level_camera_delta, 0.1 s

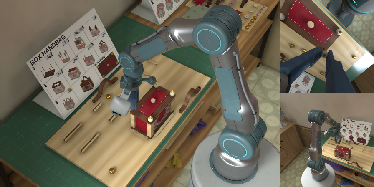R -29 1226 977, -1 100 -6, -20 -6 -98, 17. Camera 1404, 0 76 65, 100 0 0

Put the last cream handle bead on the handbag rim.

R499505502497500501483
